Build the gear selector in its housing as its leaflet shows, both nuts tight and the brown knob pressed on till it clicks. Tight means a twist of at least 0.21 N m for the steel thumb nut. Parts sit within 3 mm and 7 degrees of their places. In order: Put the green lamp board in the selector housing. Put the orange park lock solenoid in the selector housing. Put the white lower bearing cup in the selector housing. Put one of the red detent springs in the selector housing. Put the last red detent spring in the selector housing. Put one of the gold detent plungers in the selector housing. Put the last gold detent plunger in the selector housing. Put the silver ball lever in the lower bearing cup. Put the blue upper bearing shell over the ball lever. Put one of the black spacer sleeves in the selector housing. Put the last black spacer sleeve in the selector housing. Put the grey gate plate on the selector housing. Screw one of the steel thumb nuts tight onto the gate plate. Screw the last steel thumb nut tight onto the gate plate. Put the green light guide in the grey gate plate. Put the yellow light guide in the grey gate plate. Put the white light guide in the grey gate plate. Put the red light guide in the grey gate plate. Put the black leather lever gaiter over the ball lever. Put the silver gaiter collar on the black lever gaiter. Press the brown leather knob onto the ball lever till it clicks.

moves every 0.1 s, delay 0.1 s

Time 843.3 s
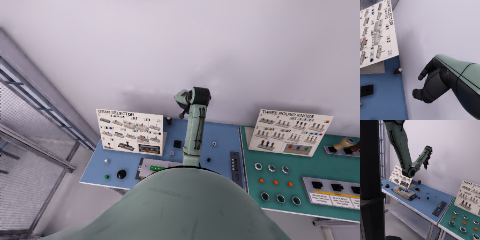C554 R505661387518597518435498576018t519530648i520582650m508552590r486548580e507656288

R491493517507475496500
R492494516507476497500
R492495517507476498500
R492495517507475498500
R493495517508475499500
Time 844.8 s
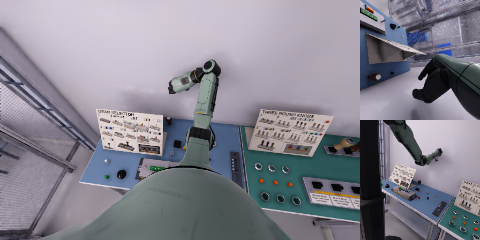C554 R492653414468578553411494455018t519530648i520582650m508552590r486548580e517630321

hold
hold
R499501500
R499505500e500505500
R500511500e500511500
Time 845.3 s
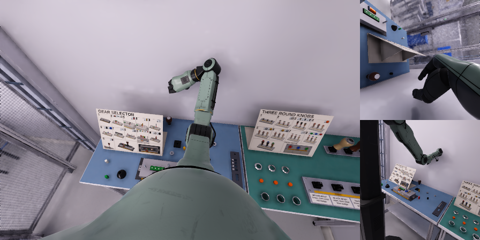C554 R491652415466578553412494452018t519530648i520582650m508552590r486548580e518628322

R500516500e500516500
R500519500e500519500
R500523500e500521499
R500525500e500521499
R500522500e500520500
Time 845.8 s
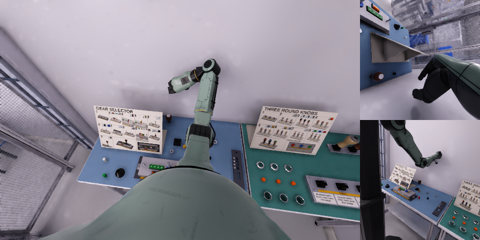C554 R491653415466578553412494452018t519530648i520582650m508552590r486548580e518629322

R500519500e500520500
R500519500e500520500
R500520500e500520500
R500519500e500520500
R500520500e500520500
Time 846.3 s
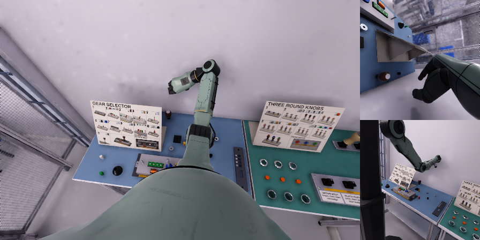C554 R491654415466578553412494452018t519530648i520582650m508552590r486548580e518629322

R500519500e500520500
R500520500e500520500
R500520500e500520500
R500519500e500520500
R500520500e500521500
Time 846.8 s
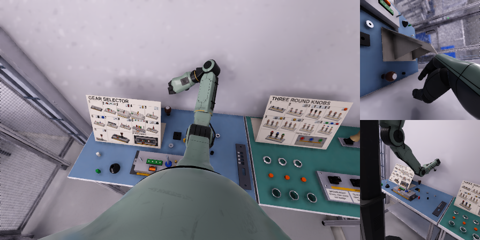C554 R491654415466578553412494452018t519530648i520582650m508552590r486548580e518629322

R500520500e500521500
R500520500e500521500
R500521500e500521500
R500522499e500521500
R500520499e500520500
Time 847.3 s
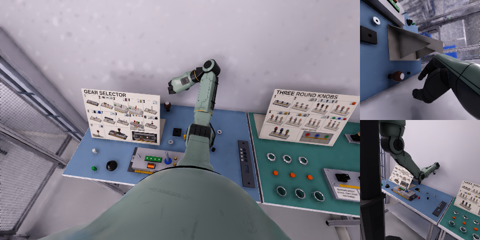C554 R491654415466578553412494452018t519530648i520582650m508552590r486548580e518629322

R500517500e500519501
R500513500e501518502
R500508500e500512501
hold
hold
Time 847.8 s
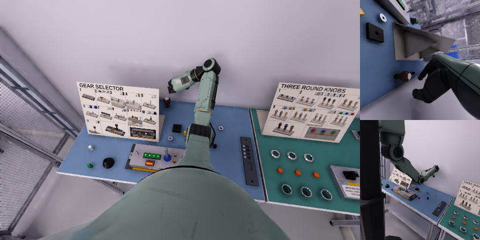C554 R491652415466578553412494452018t519530648i520582650m508552590r486548580e518629322

hold
hold
hold
R500503500
R501504499500499500500
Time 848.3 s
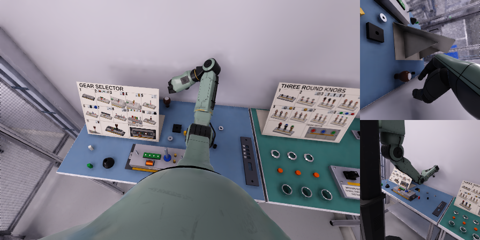C554 R491652415466578553412494452018t519530648i520582650m508552590r486548580e518629322

hold
R500501500
hold
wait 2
R489504502500501500500
R477509503499502499500
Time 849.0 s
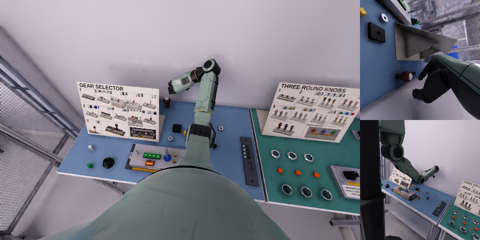C554 R492654415466578552413494452018t519530648i520582650m508552590r486548580e518629322

R470511504498503499500
R467511505498503499500
R467512505498503499500
R468512504
R469513504499501500500
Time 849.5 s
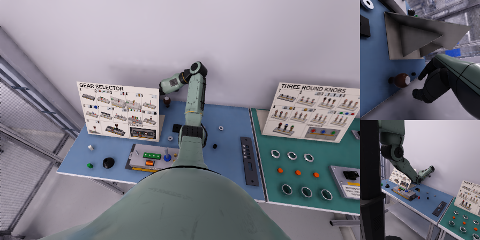C554 R476659417470580551410494456018t519530648i520582650m508552590r486548580e510631322

R469513504500500501500
R468512503
R469512503500500501500
R469513504500499501500
R469512505
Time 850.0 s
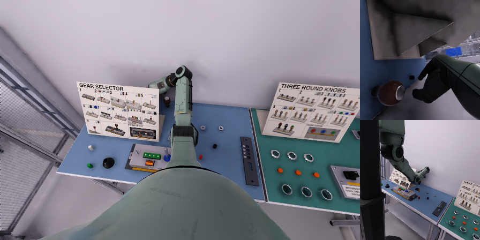C554 R459667419469581550410493457018t519530648i520582650m508552590r486548580e501631322

R469512506500498500500
R470511506
R475510504499499500500
R481508503499499500500
R489504502
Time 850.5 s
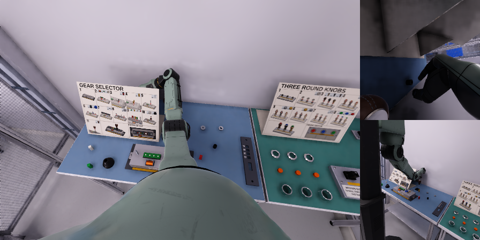C554 R442673422468581549411492454018t519530648i520582650m508552590r486548580e494625327

R496501501
hold
hold
hold
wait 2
R500506500499499500500
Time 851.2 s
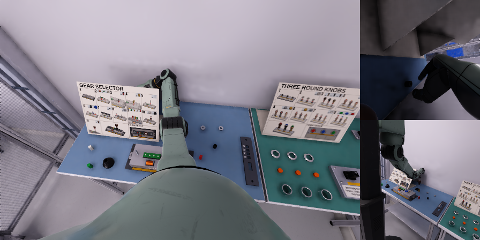C554 R439675423467581548412492454018t519530648i520582650m508552590r486548580e492623328

R500513499
R500513500
R500511500
R500508500
R500508499
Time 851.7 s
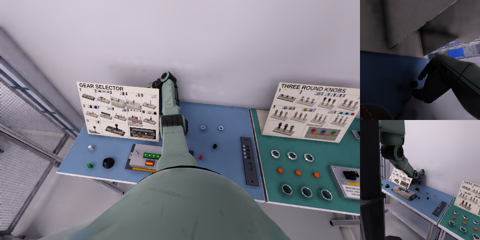C554 R439681422467582547412492453018t519530648i520582650m508552590r486548580e492621329

R500505500
R500503500
hold
hold
hold
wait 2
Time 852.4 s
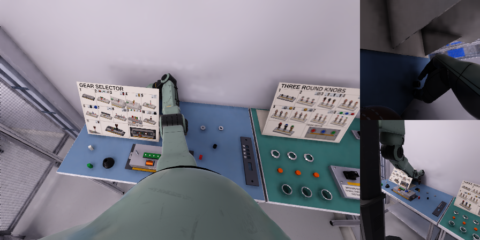C554 R439683422467582547412492453018t519530648i520582650m508552590r486548580e492621330

Rt500503500i500496500
Rt500504500i501494500
hold
Rt500504500i501494500
Ri500495500
Rt500503500i500495500
Rt500503500i501494500
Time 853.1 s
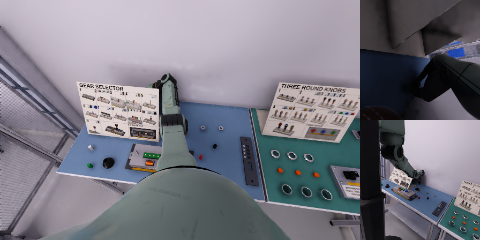C554 R439683422467582547412492453009t520535648i521574650m508552590r486548580e492621330

Rt500504500i501494500
Rt500503499i501496498m500500499
Rt501508497i501491496m500500497r500500497
R501496499500500499500t501514496i502486495m500499496r500500496
R503487499t501515496i502486495m500500496
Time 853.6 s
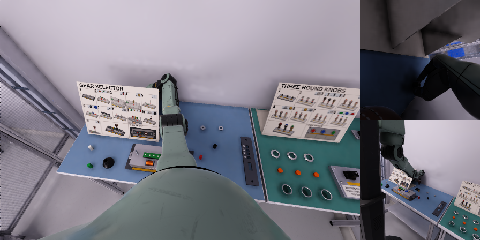C554 R439682422467582547412492453007t520536648i522570650m508552589r486548579e492621330

R510481497500501499500m500500496r500500497
R522481495500502499500m500500496r500500497
R531485494m500500496r500500497
R534486495t502515496m500500496r500501497
R534486496500500499500m500500496r500501497
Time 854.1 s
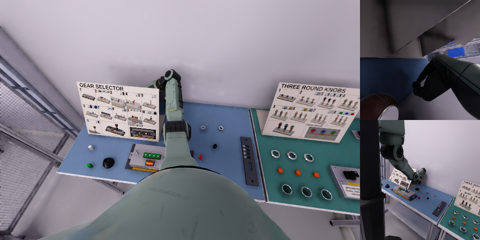C554 R448674420470582548411494455005t519537648i522570650m508552582r486548573e496627325

R533486495500501499500
R533485495501501498500m500500497r500501497
R532482496503501497500
R530480495505502496500m500501498r500501498
R528480494507503496500
